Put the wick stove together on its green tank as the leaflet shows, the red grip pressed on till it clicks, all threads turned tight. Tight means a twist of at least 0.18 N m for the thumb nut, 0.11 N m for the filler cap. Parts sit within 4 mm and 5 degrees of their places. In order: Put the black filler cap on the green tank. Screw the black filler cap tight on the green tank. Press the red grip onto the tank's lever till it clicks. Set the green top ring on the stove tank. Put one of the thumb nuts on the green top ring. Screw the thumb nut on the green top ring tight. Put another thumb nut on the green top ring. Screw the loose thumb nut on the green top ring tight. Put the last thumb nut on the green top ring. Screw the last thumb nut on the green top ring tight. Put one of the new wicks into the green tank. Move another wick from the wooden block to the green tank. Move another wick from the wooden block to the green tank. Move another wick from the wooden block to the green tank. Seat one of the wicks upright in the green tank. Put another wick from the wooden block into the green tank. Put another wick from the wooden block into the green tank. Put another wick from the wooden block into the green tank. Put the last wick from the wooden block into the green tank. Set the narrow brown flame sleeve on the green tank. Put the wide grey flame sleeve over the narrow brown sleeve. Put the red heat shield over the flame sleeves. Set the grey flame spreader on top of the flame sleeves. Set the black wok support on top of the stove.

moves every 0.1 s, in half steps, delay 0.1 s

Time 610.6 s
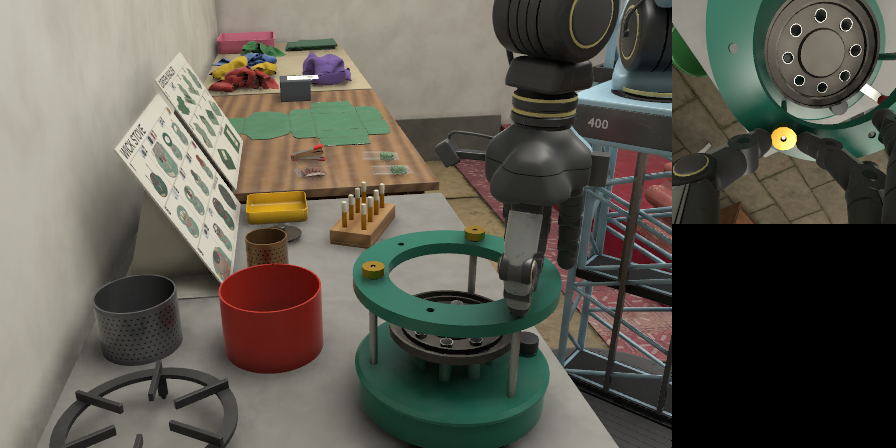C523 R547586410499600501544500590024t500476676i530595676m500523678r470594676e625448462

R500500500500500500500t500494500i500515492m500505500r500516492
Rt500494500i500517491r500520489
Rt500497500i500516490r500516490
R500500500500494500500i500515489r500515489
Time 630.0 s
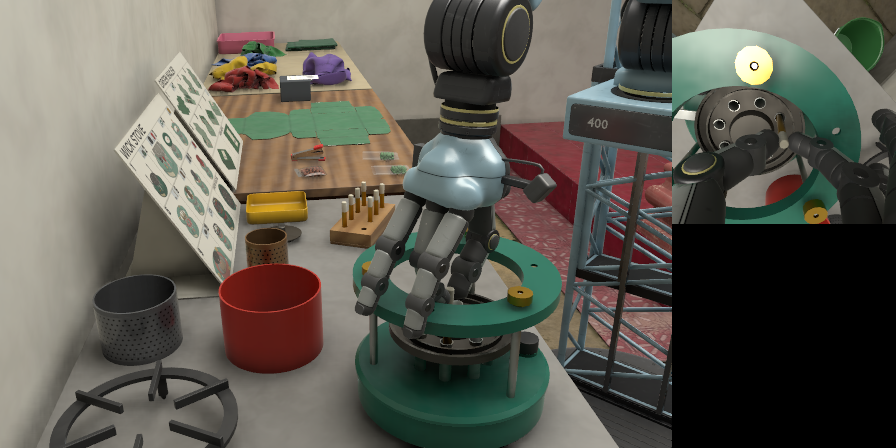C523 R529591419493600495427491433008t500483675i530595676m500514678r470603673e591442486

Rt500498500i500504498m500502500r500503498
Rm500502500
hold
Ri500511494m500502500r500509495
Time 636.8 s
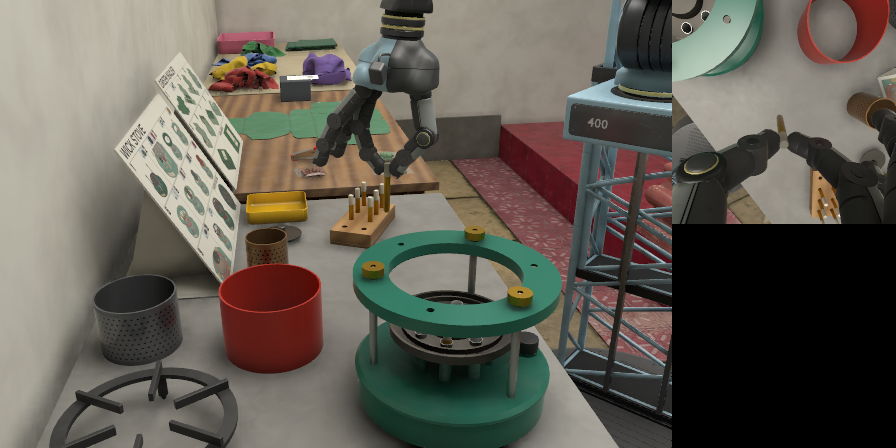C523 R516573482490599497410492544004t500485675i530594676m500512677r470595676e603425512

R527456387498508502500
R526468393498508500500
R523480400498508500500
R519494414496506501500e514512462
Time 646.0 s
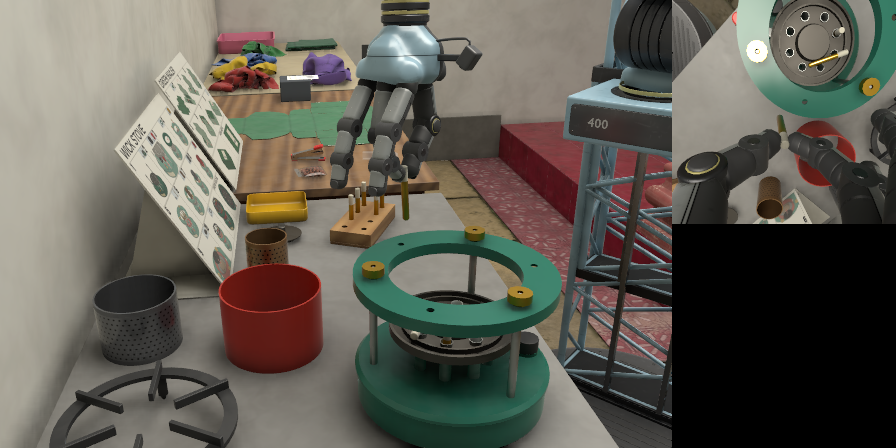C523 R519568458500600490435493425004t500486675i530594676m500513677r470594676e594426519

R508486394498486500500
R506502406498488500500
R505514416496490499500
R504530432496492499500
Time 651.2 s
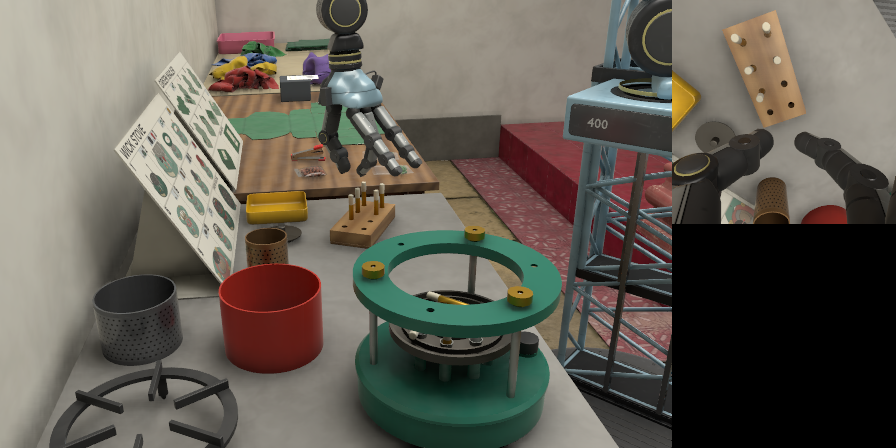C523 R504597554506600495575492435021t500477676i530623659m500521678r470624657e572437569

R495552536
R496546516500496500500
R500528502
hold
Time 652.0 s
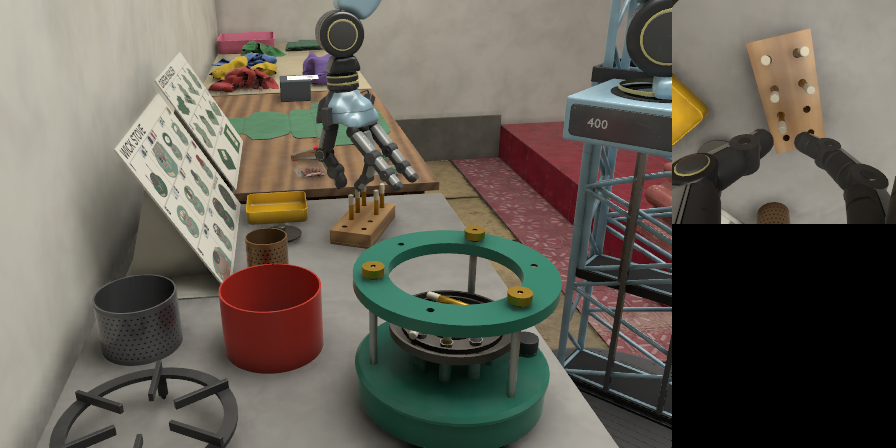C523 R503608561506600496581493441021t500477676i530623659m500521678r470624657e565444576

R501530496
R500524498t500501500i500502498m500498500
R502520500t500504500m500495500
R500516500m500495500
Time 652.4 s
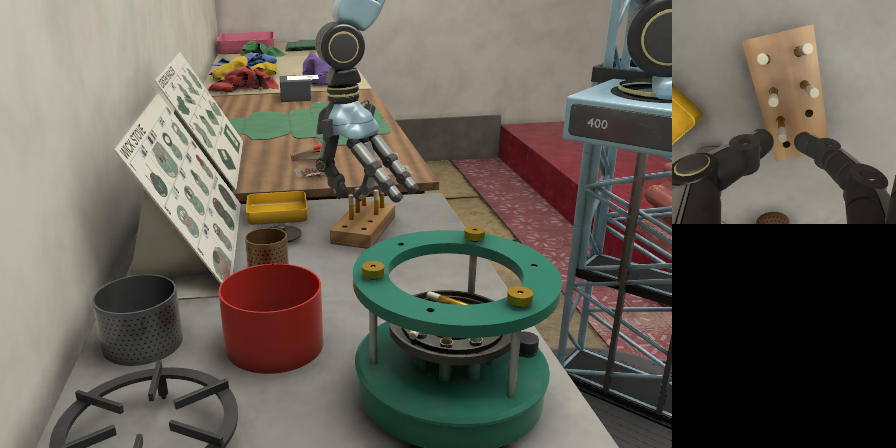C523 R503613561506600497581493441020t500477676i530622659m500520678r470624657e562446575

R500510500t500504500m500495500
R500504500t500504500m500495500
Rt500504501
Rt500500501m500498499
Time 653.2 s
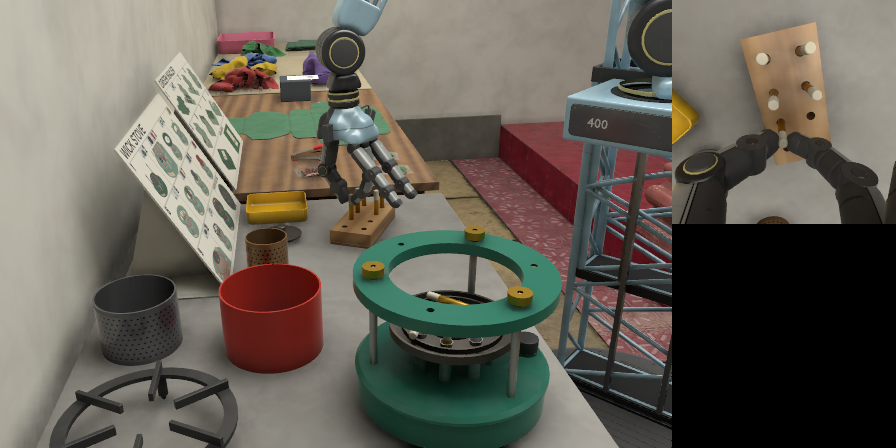C523 R503615561506600497581493441004t500484675i530618663m500511677r470621660e560448575

R500466498t500511495i500495504m500482492r500492506
R503446494i500498501r500492506
R504432486r500492505
R510428471500502500500m500483493r500493505
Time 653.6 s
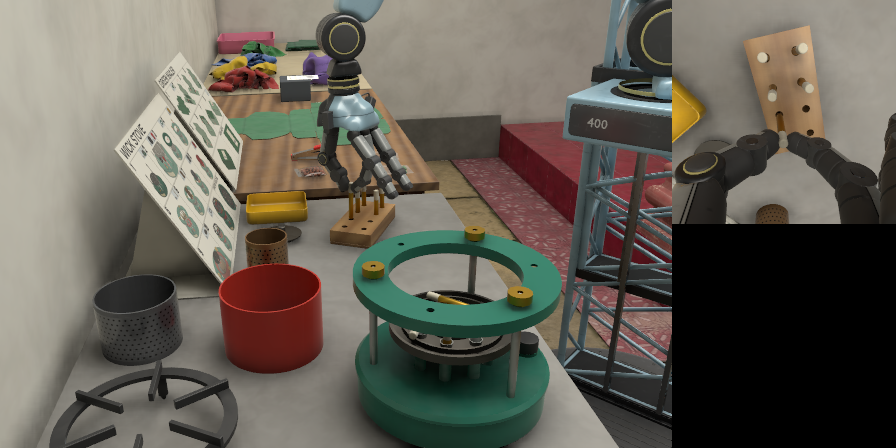C523 R503607560506600497581494441004t500484675i530607671m500511677r470611668e564444574

R514430449500502498500
R521438426502504498500i500504497r500496503
R526448407503504496500r500501499
R533456390503504496500
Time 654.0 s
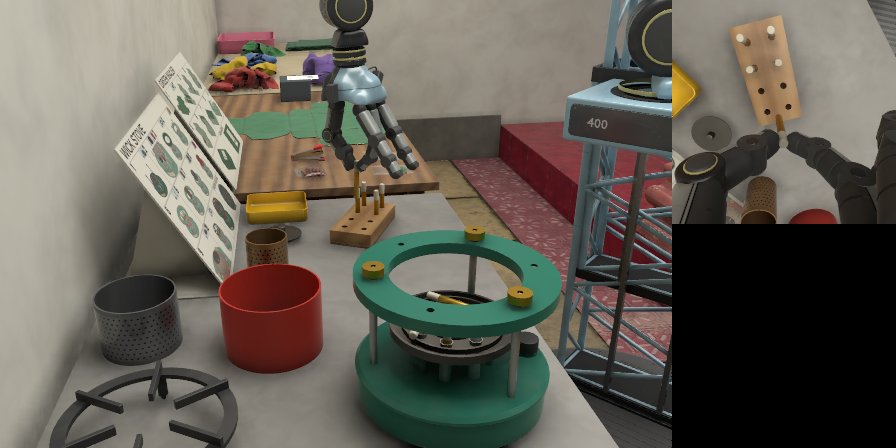C523 R507593548506600498579494439004t500484675i530603674m500511677r470606672e574435568

R535458378501504496500t500510496m500484493
R537460374500506498500m500485493
R538462372502506498500t500509496
R536462372503504496500r500504497
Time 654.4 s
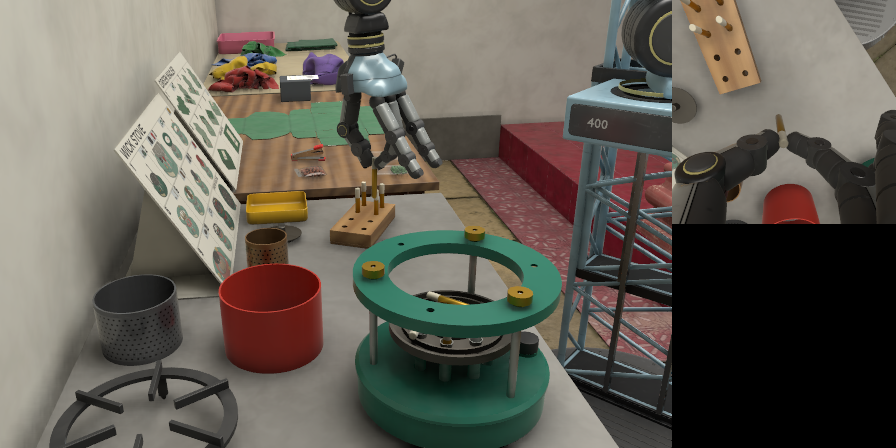C523 R514585524507600499577494436004t500484675i530602674m500511677r470603673e580430556

R536462372501504496500i500506496
R535462374501506496500
R537462374
R536462372502504498500
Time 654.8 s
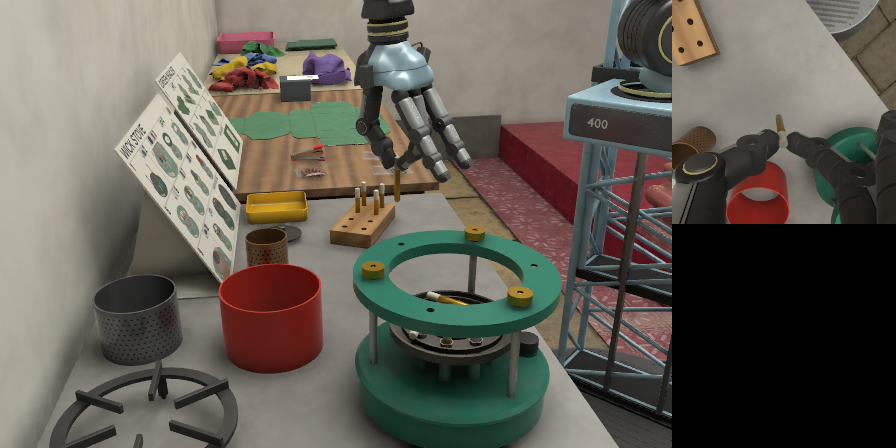C523 R522577498509600501574494433004t500484675i530603674m500511677r470602674e585427544

R536460372502506498500t500511496m500484493
R538462372501506496500
R537462374501506496500
R535466376501504496500
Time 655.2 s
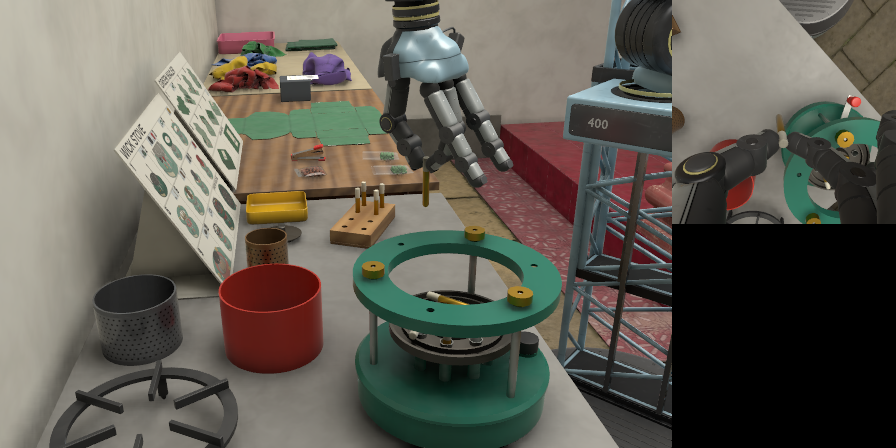C523 R529569471510599502572494430004t500484675i530603673m500511677r470601674e587427534

R534470380500504498500
R531480387500504498500t500509496m500486494
R529490399500504498500
R526504411500504498500
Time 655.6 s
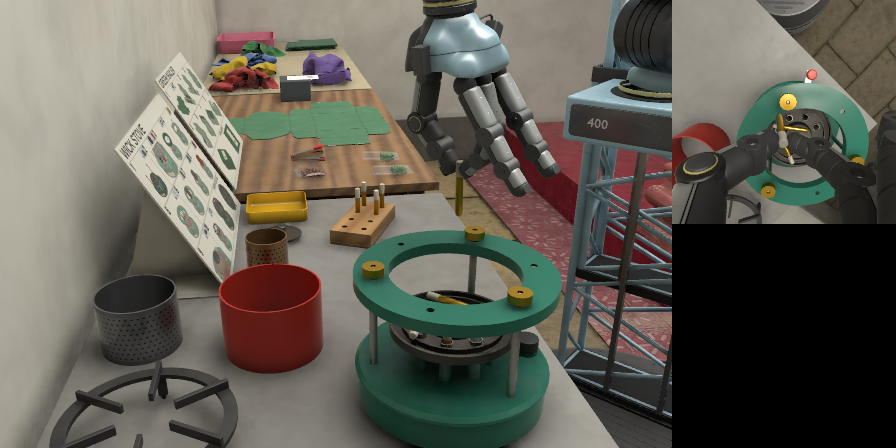C523 R536563447512599503569494428004t500484675i530603673m500511677r470601674e586429524

R522516420500504498500
R520532432
R517546444500502498500
R510560459
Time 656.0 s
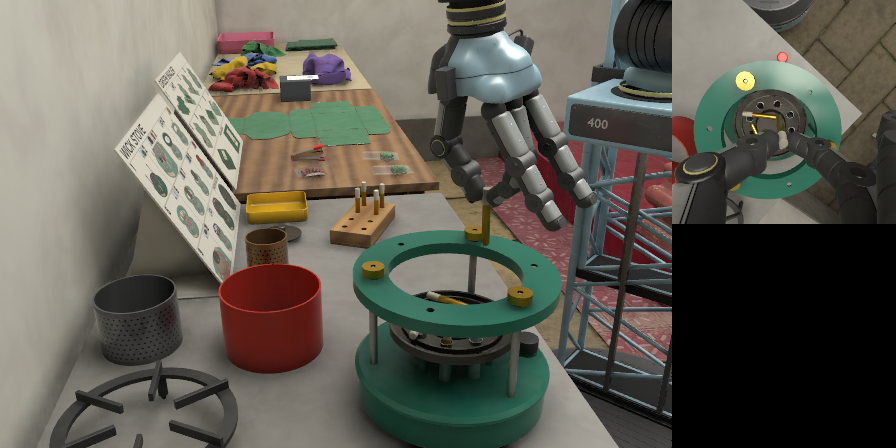C523 R541568431513599504568494427004t500484675i530603673m500511677r470601674e581434514

R508566473
R504564486
R503552496
R500532500
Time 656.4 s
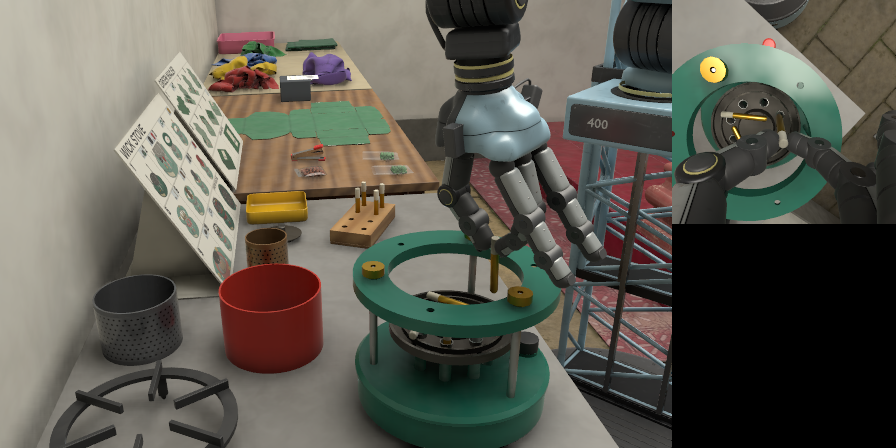C523 R542581426514599505567494426004t500484675i530603673m500511677r470601674e575441506

hold
hold
hold
R502514502497502504500
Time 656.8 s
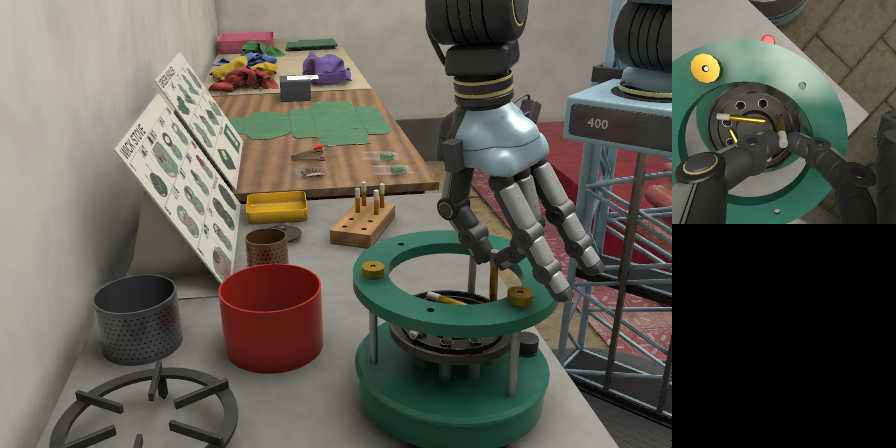C523 R542584426514599504567494426004t500484675i530603673m500511677r470601674e573442505

R504528503495502505500
R504530501
R502522500t500507497i500504497m500490496r500505497
R500516500t500502499i500502499m500496499r500502499
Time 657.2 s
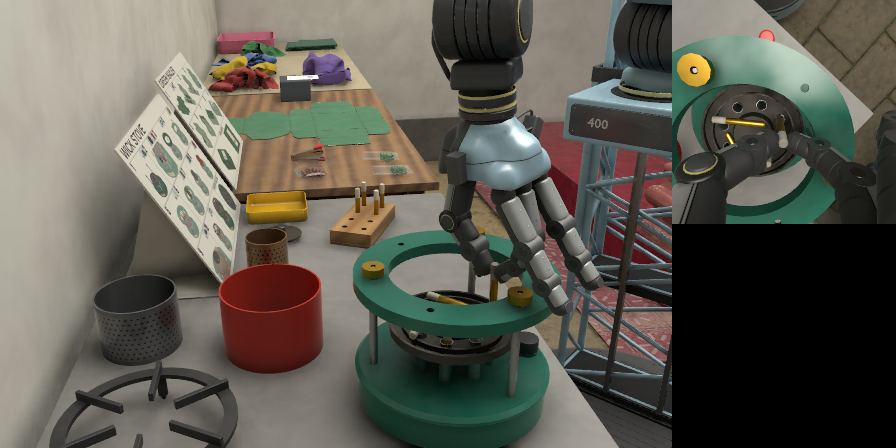C523 R543588427511599502567494426004t500484675i530603673m500511677r470601674e573443504

R500514500t500499500i500501500m500501500r500501500
Rr500499500
Rt500499500
Rt500499500i500499500m500501500
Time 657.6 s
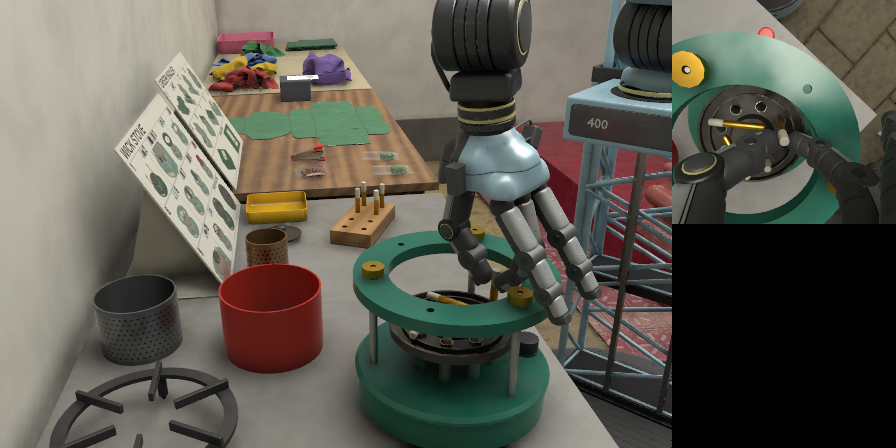C523 R543591427511599502567494426007t500483675i530603674m500513678r470601674e572444503

Rt500497500i500504498m500503500r500505497
R500500500t500498500i500503499
Ri500512492m500503500r500512492
Ri500511492m500502500r500515490
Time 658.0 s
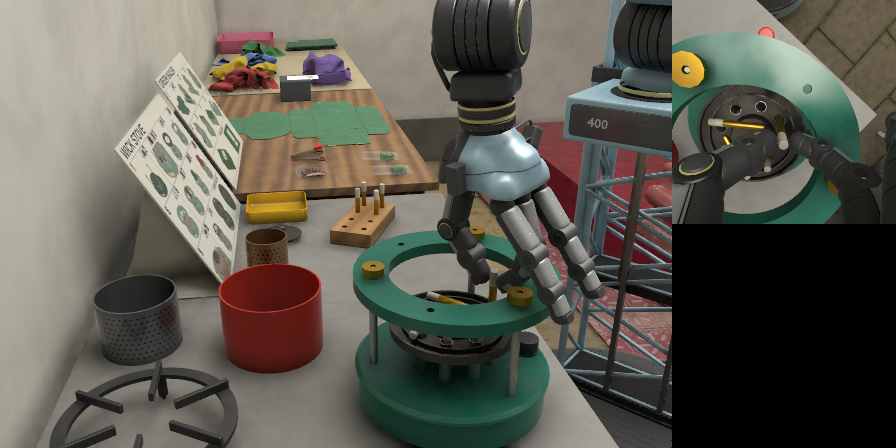C523 R543591427511599502567494426011t500481675i530606671m500515678r470605672e572444503

Ri500507495m500502500r500514490
Ri500512490r500511491
Rr500507494
hold
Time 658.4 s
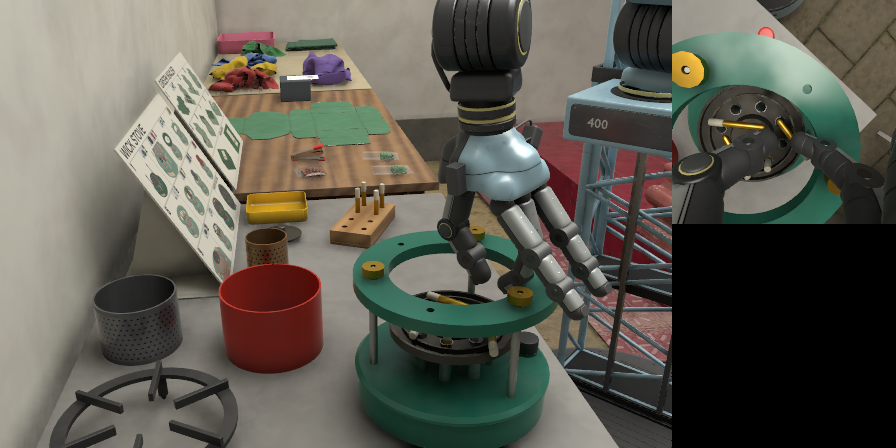C523 R543591427511599502567494426013t500481675i530615665m500517678r470621661e572444503

Ri500508493r500505496
Rr500503497
Ri500507494
Ri500506494
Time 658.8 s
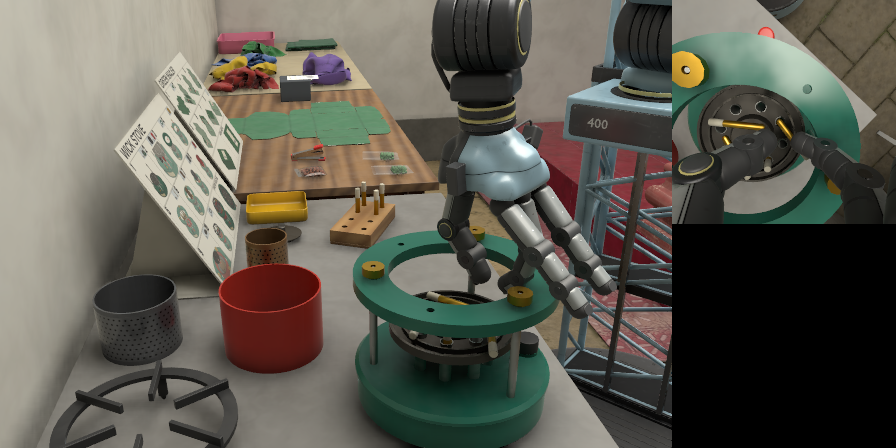C523 R543591427511599502567494426014t500481675i530619662m500517678r470624657e572444503

Ri500503497
Ri500505496
hold
R500496500i500505496
R500486500i500504496
R496472501
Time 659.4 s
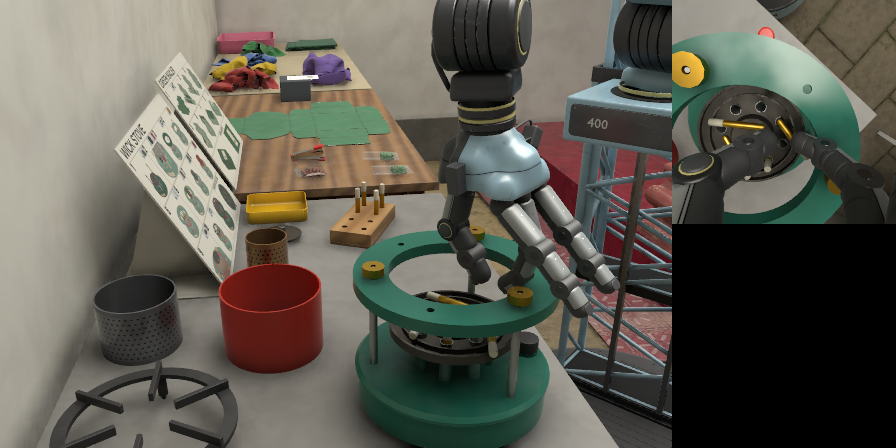C523 R543591427511599502567494426014t500481675i530622659m500517678r470625657e572444503

R489460504499500504500
R476452509499500508500i500501499
R464448513498500510500
R455450515498500512500
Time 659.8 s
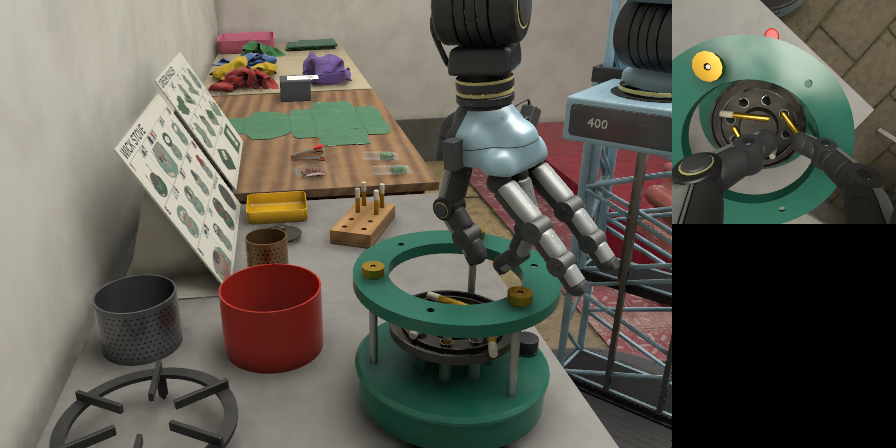C523 R540583427509600501567495426014t500481675i530625657m500517678r470625657e576440506

R459462514498500512500
R472474510501500508500
R487488504501500504500
hold
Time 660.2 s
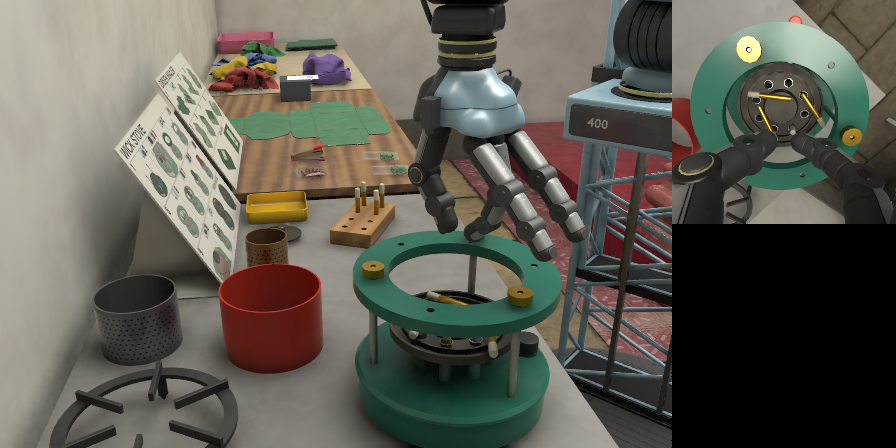C523 R532575430502600500567499426014t500481675i530625656m500517678r470625657e579437510

R500500500
hold
R497500504500504500500t500498500m500502500
R492500511500514500500
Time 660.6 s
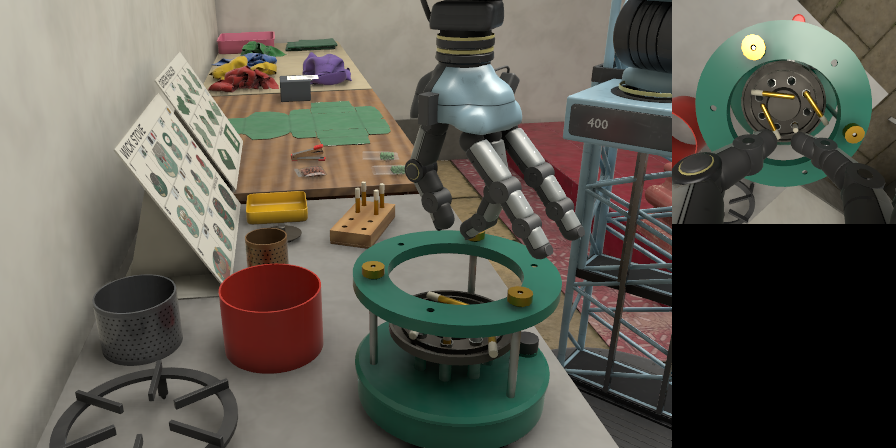C523 R532575430501600501567500426014t500481675i530625656m500517678r470625657e580436510

R485500518500530500500
R480498525500548500500
R477498531500562500500
R477498533498570500500
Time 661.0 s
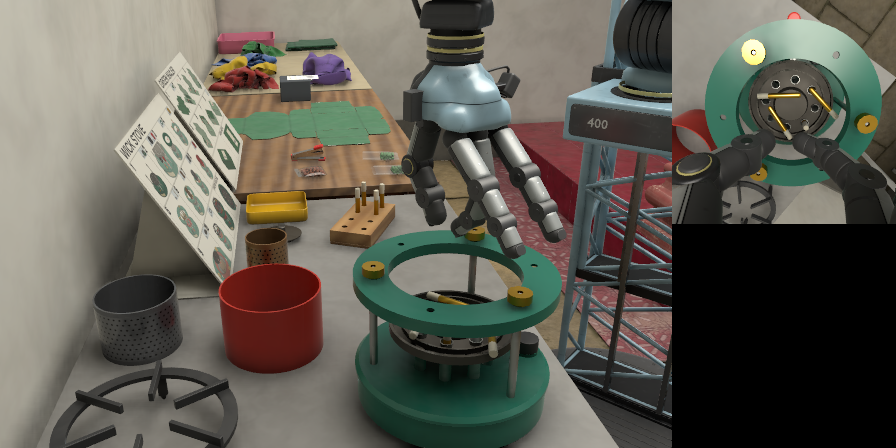C523 R529575433501600500551500414017t500479675i530625656m500519678r470625657e581436510

R477500533498572500500
R477498529500574500500
R478498527500574498500
R480498525496574497500
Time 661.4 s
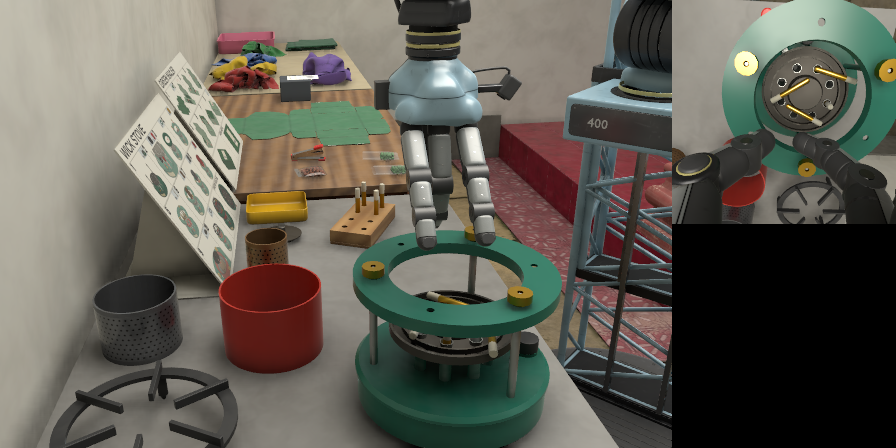C523 R524574440501600499502499400017t500479675i530625656m500519678r470625657e584434510

R480500527495574495500
R482500528493572491500
R482500526492572489500
R482500524490572486500
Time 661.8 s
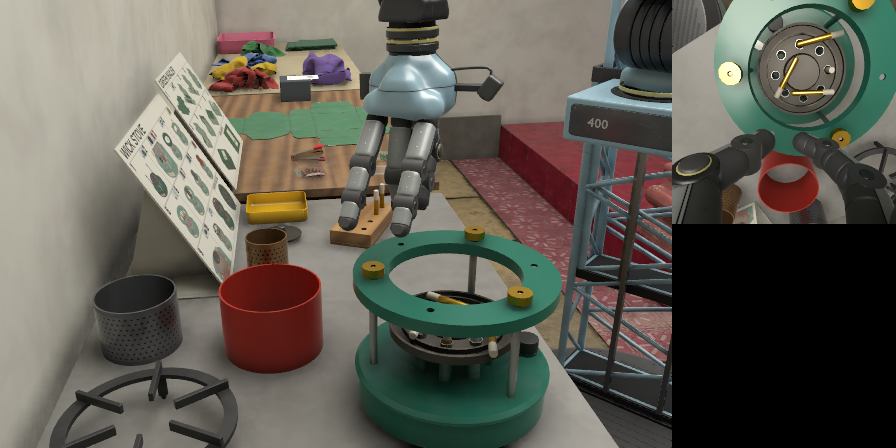C523 R520574445503600495450498413017t500479675i530625656m500519678r470625657e585433511

R482500526490572486500
R482502524491570482500
R482502524493568481500
R483502522493568479500
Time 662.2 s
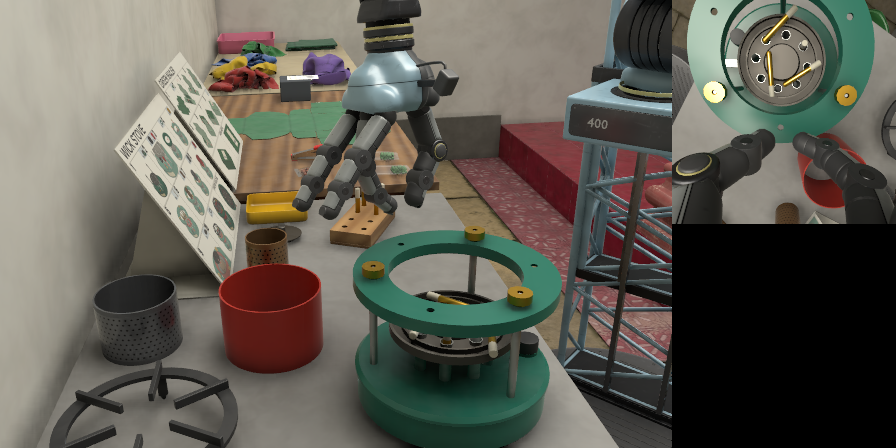C523 R517574450509599486414500450017t500479675i530625656m500519678r470625657e584433514

R485502522493568477500
R485502522494566475500
R485504522494566473500
R485504522496564471500
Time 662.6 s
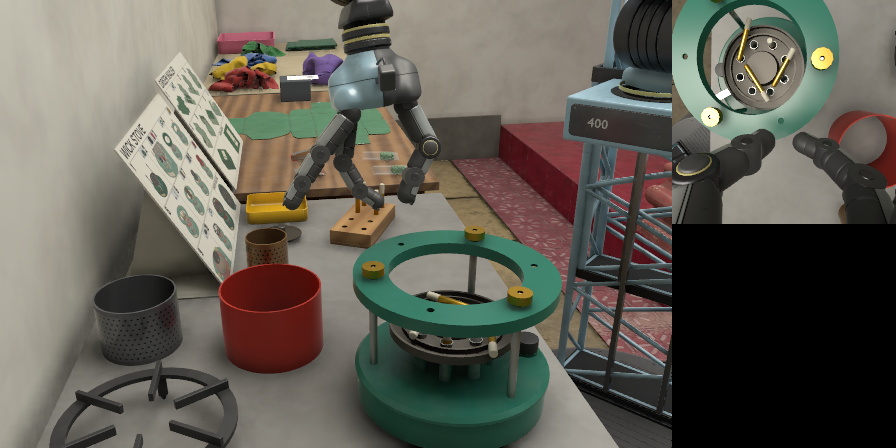C523 R514575454515596476401515496017t500479675i530625656m500519678r470625657e581434516

R485506522497562469500
R483504522497560467500
R485506520497560465500
R485508520499558465500
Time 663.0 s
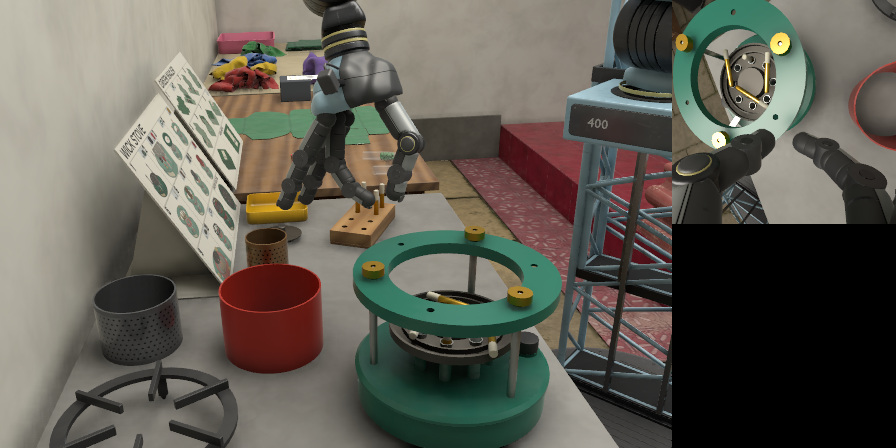C523 R510576458522591465415535538017t500479675i530625656m500519678r470625657e576436518

R487510520499556464500
R487510520500554462500
R487512520502552462500
R487512518502548460500
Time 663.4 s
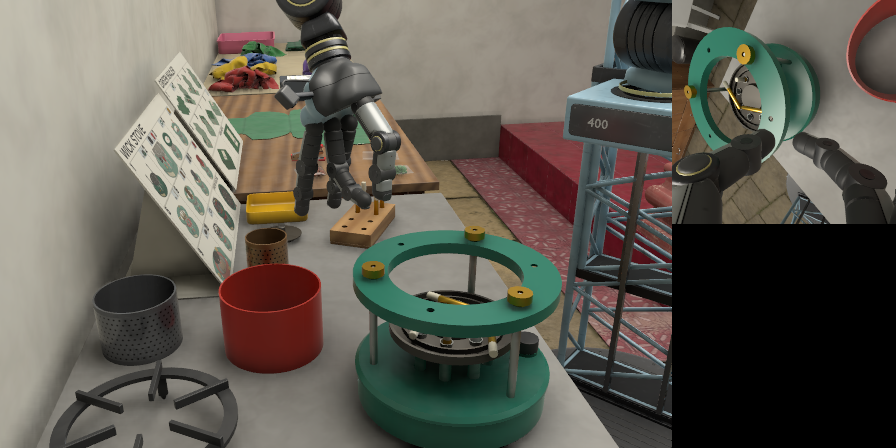C523 R508577462529585455449553567017t500479675i530625656m500519678r470625657e570440519

R489516517502546458500
R489518517502546458500
R494522515502544458500
R498522512503542456500
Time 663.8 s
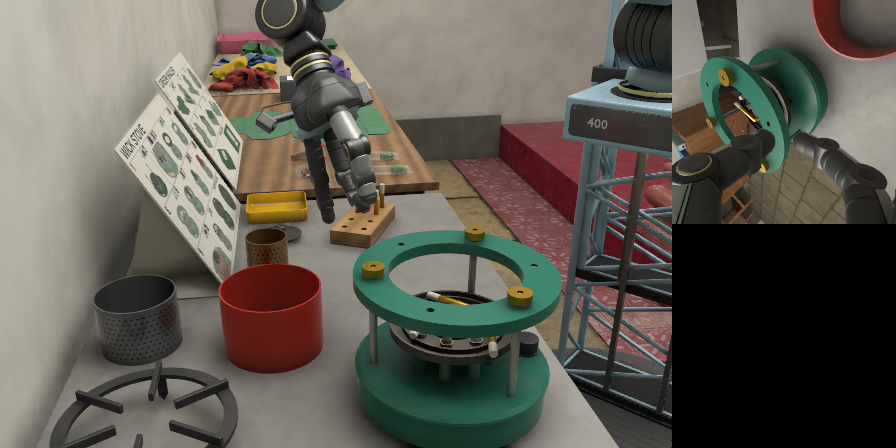C523 R505580465535576446492560580017t500479675i530625656m500519678r470625657e562446520

R499526508505538454500
R501526506505536454500
R504526503505534454500
R506528501505532454500
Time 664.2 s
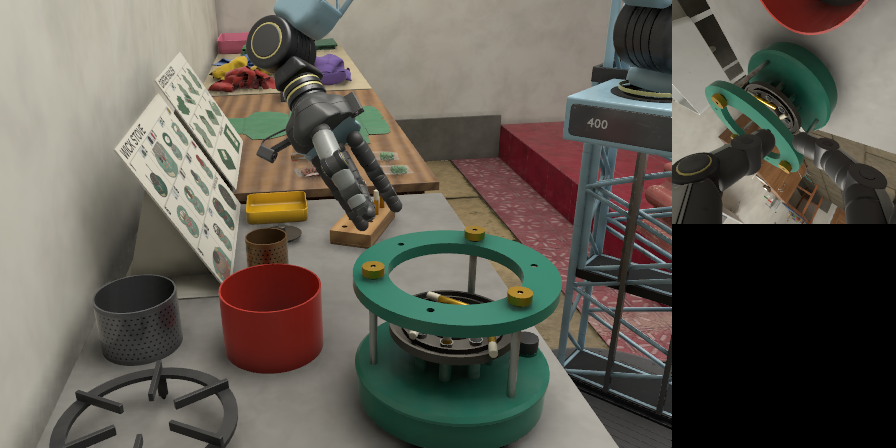C523 R505585467542566438533553578017t500479675i530625656m500519678r470625657e554453520

R506530501505530454500
R508530499503528452500
R509528497503526454500
R509528495503522456500
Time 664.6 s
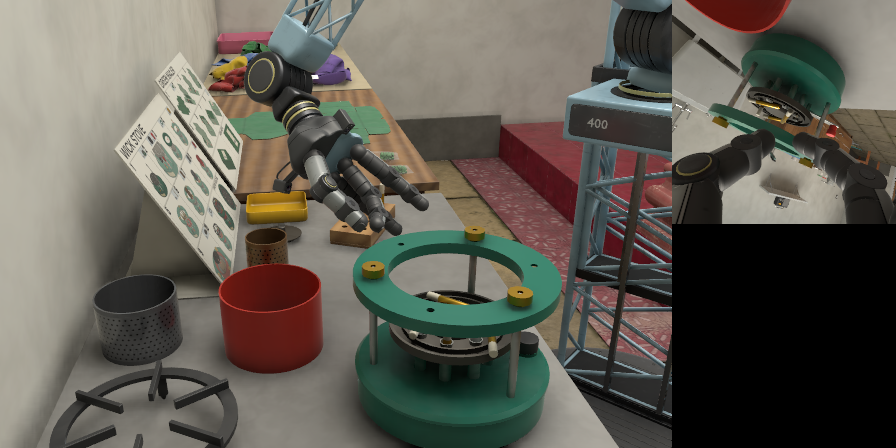C523 R507590467547554430565533569017t500479675i530625656m500519678r470625657e546462521

R511526494502516462500
R511524492498510471500
R512524488491506480500
R521530479482502483500
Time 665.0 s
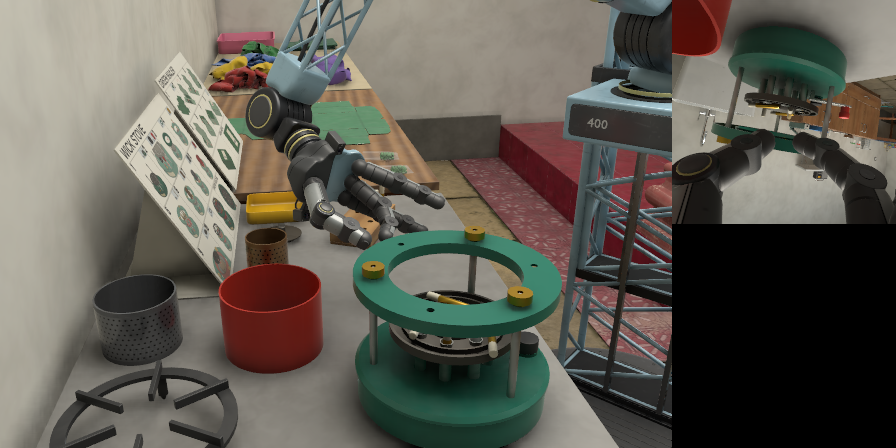C523 R509596466551542425579512560017t500479675i530625656m500519678r470625657e540471521

R527538472480500485500
R527534468485500490500
R525522471491500495500
R520516477
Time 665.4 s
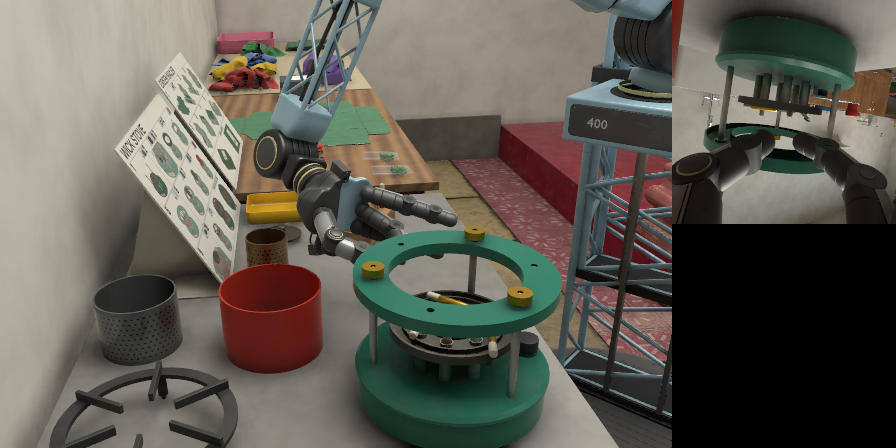C523 R514602460554527420581510558017t500479675i530625656m500519678r470625657e533481522

R515516480
R510510487
hold
hold
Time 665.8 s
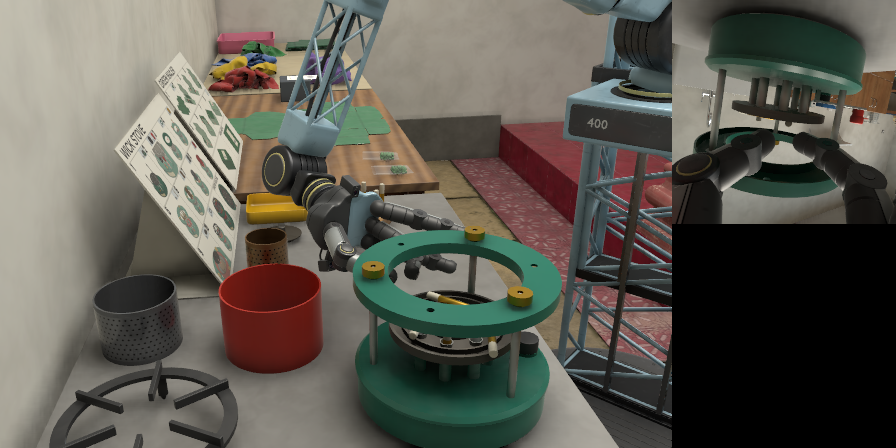C523 R517605456554525420581511558017t500479675i530625656m500519678r470625657e532484520

hold
R510502489496500497500
R519502479491498493500
R525504471487496490500
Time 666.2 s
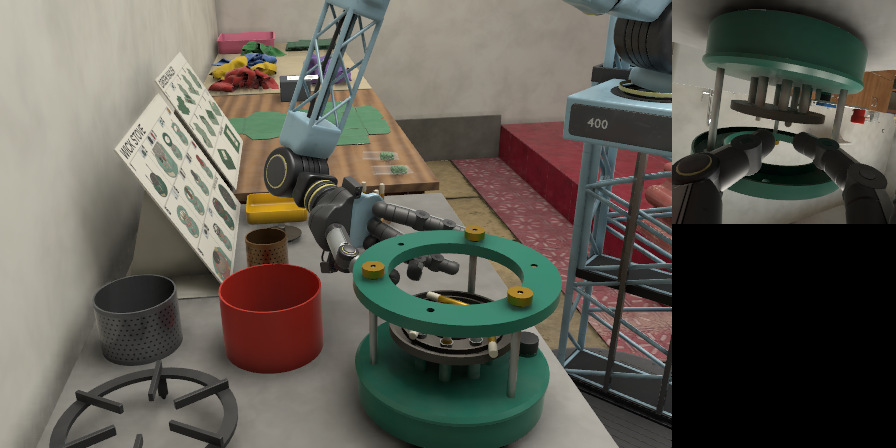C523 R518605455554523419581511558017t500479675i530625656m500519678r470625657e532484520

R523502471487498490500
R519502479491498493500
R517502484
R512500488498500498500
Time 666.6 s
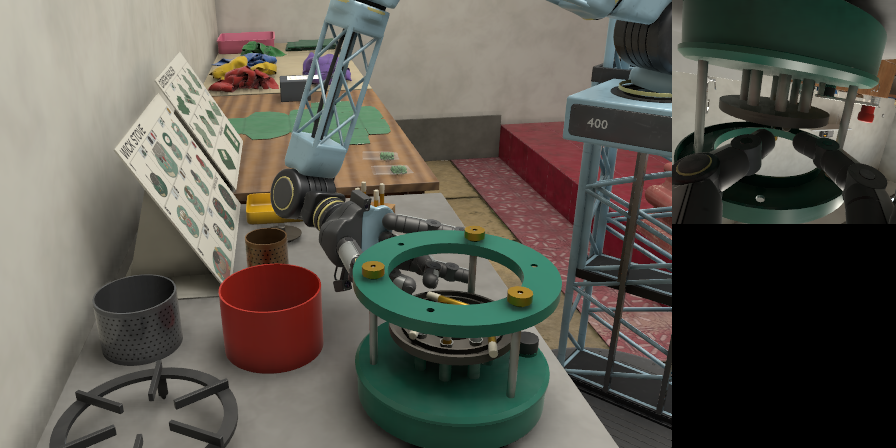C523 R523605450557514419580510559017t500479675i530625656m500519678r470625657e530489519

R510500487
R510500489
R510500489
R508500489
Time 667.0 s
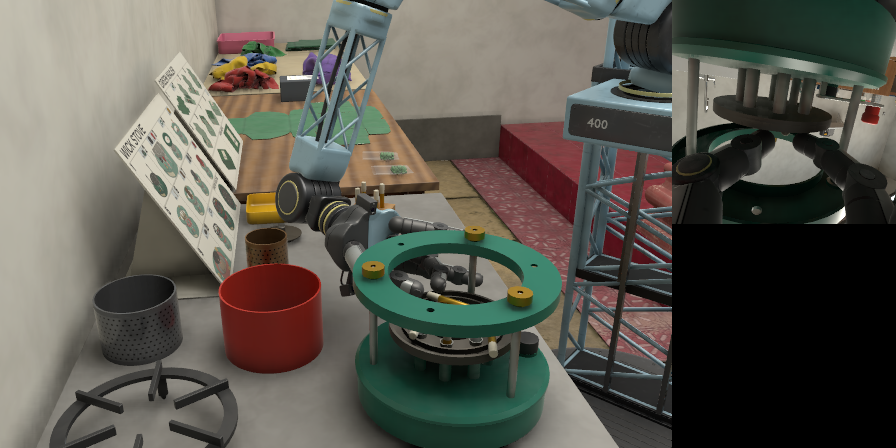C523 R525605447557513419581510558017t500479675i530625656m500519678r470625657e530489518

R505500491
R505500495
R502500498
hold
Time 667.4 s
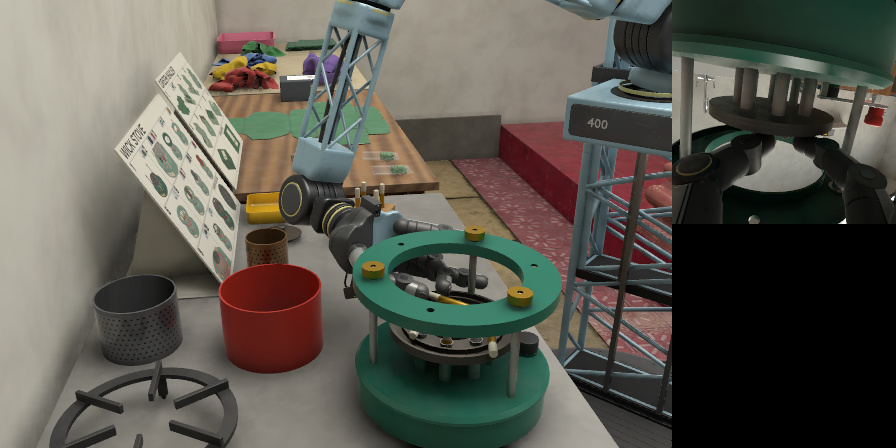C523 R526605446557513419581510558017t500479675i530625656m500519678r470625657e530489518

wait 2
R500500498
R500502498
R500502498502500502500
hold
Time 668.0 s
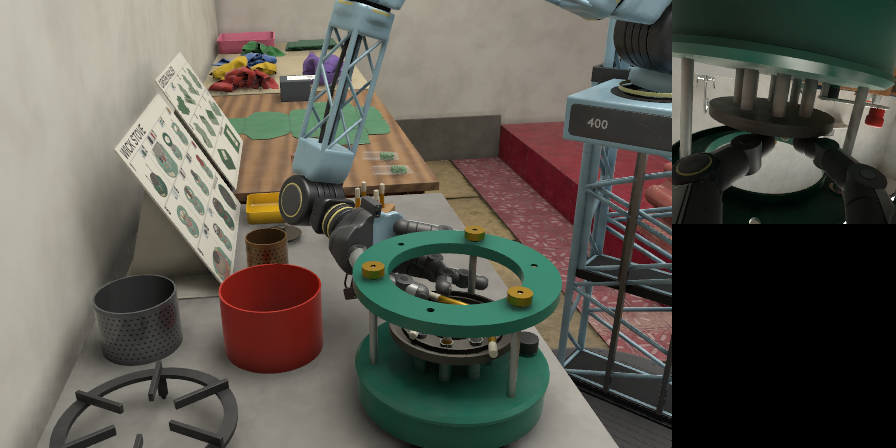C523 R526606445557514419581510558017t500479675i530625656m500519678r470625657e530489517

R502500500
R502502500502500500500
hold
hold
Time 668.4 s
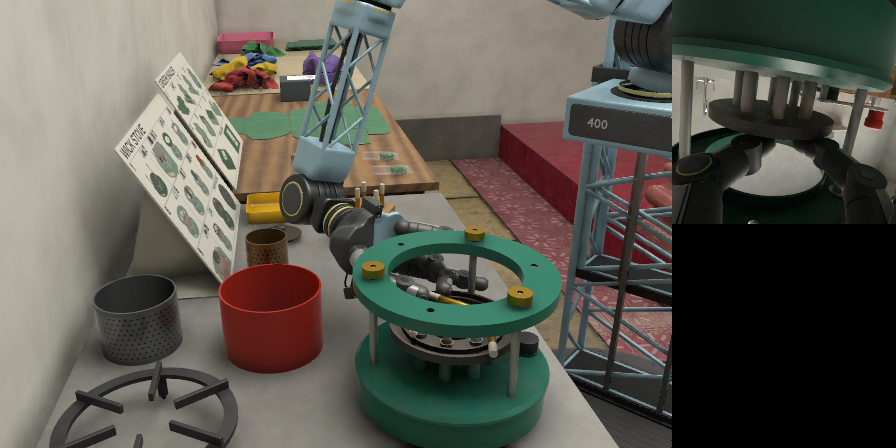C523 R526606445557515419580510559017t500479675i530625656m500519678r470625657e530489517

R500502500502500502500
R500502498m500500501
R500500500500500500500
hold
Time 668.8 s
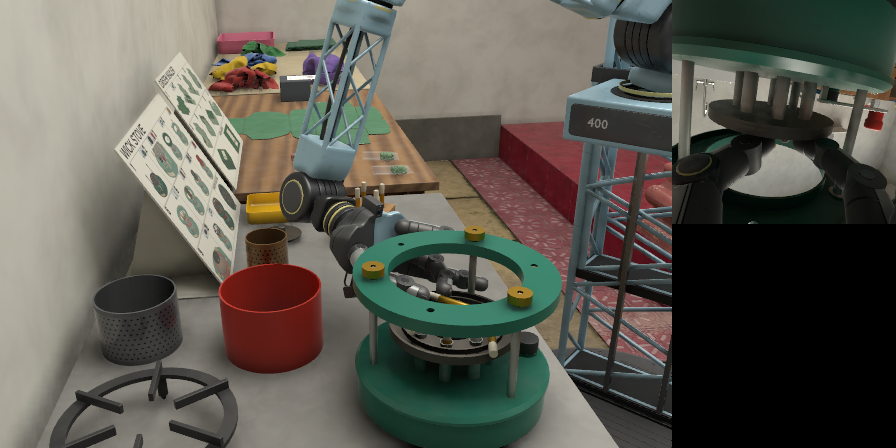C523 R526606445557516419580510559017t500479675i530625656m500519678r470625657e531488517

hold
hold
hold
hold
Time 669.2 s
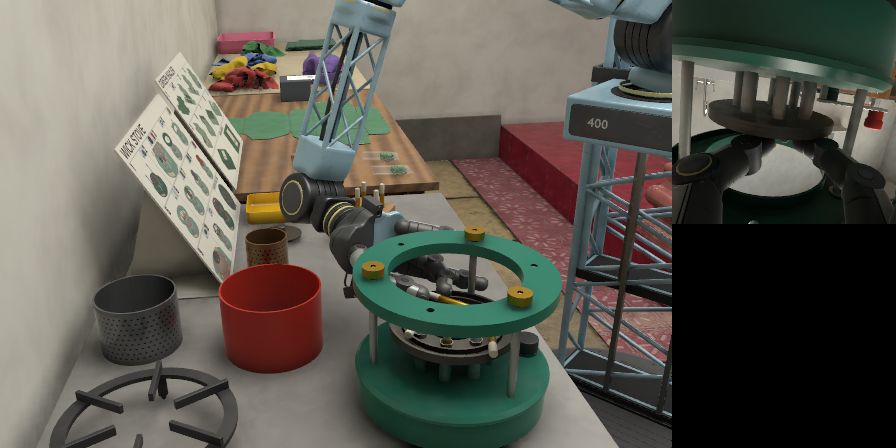C523 R526606445557516419580510559017t500479675i530625656m500519679r470625657e531488517

Rm500498500
Rt500503501m500495500
Rt500504501m500494500
Rt500504500m500493499
Rt500505500m500493499
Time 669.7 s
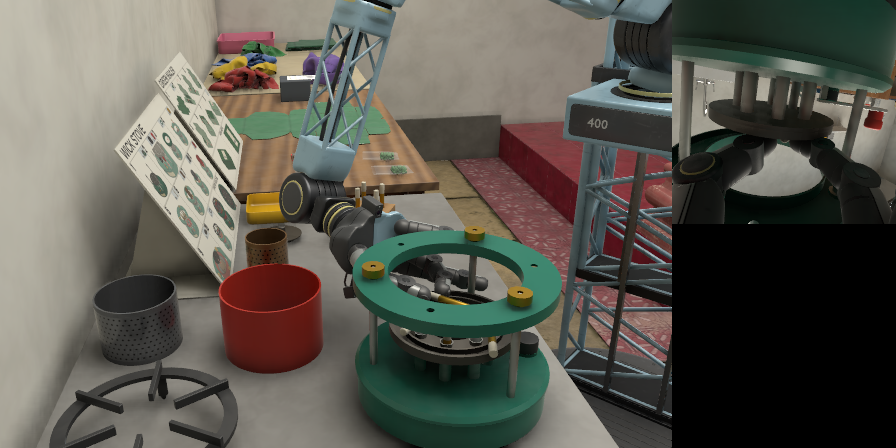C523 R526606445557516419580510559011t500481676i530625656m500515679r470625657e531488517

Rt500506500m500494500
Rt500502500m500499500
Rt500502499i500498502m500495498r500498501
Rt500504497i500494505m500491495r500493506
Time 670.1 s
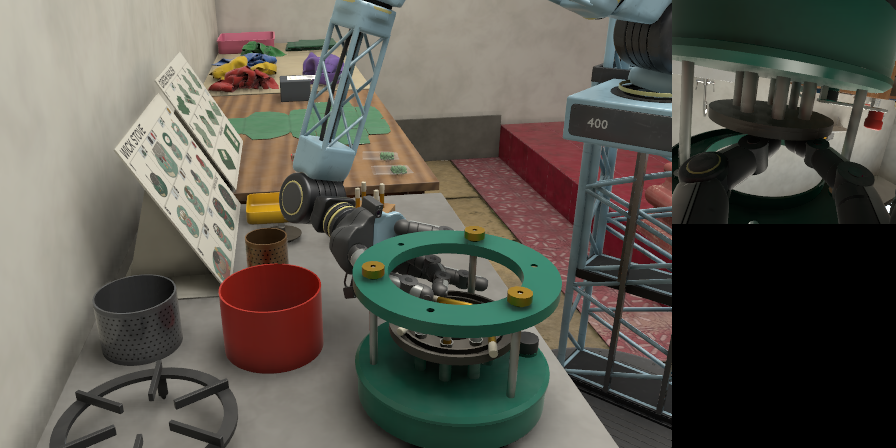C523 R526606445557516419580510559003t500485676i530625657m500511679r470625657e531488517

Rt500505497i500493506m500490495r500493506
Rt500507497i500492506m500490496r500492506
Rt500506498i500492506m500492497r500492506
R500500500i500492506r500492506
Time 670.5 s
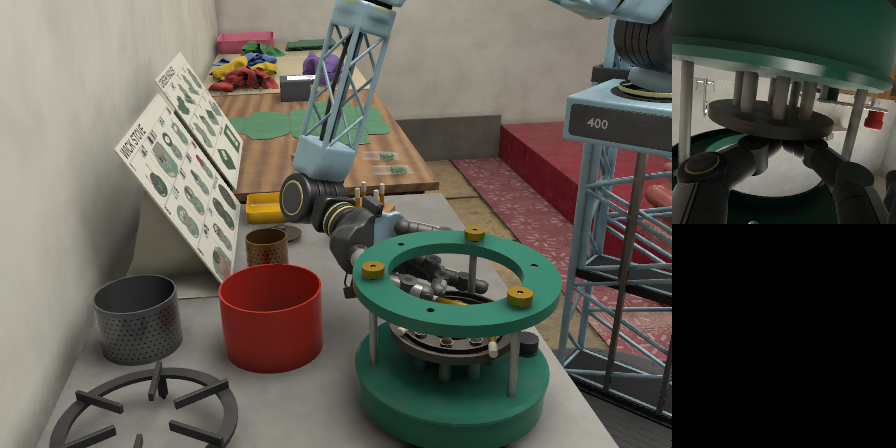C523 R526606445557516419580510559000t500486675i530617663m500508677r470616664e531488517

Ri500492505r500492505
Ri500492505m500492497r500492505
Ri500492505r500492505
Ri500492505r500492505
